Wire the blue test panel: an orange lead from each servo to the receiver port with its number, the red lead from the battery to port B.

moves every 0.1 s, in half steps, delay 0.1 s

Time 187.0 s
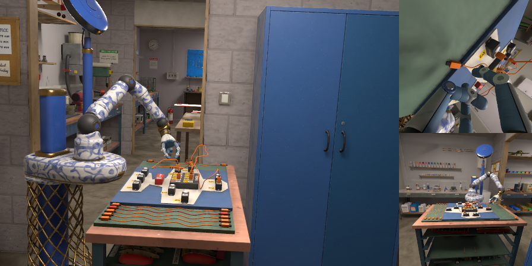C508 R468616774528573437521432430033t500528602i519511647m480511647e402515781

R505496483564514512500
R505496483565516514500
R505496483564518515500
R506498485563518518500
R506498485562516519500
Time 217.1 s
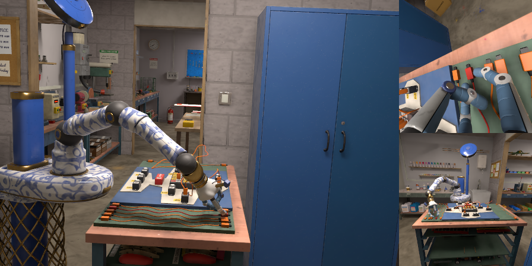C508 R526622601561574529437568461034t500528602i521513647m481511647e424534609

R478492505508566491500i499499499
R481496505508564488500
R481500505510554487500
R486494501507540487500m499500500e427570400
R493488495504522489500e458548444
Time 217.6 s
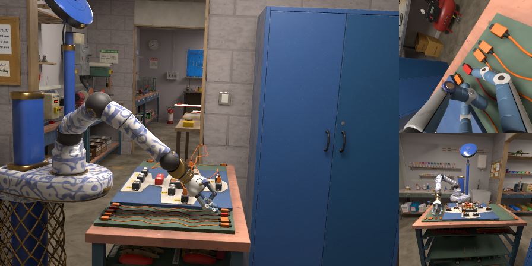C508 R521622602575566501434575499033t500528602i520512646m481511647e411531599

R502492499e486518483
Re499506496
hold
hold
R502516506498488501500
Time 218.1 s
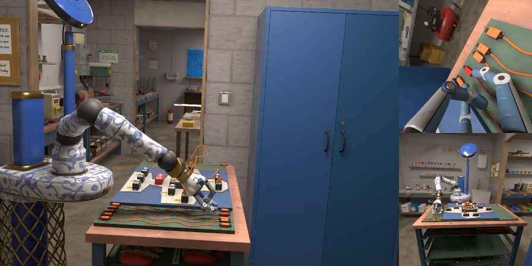C508 R521620601577563497437577503033t500528602i520512646m480511647e405537591

R504530512498480504500
R506532511500484503500
R507526505500492500500
R503518495500496500500
R503510487
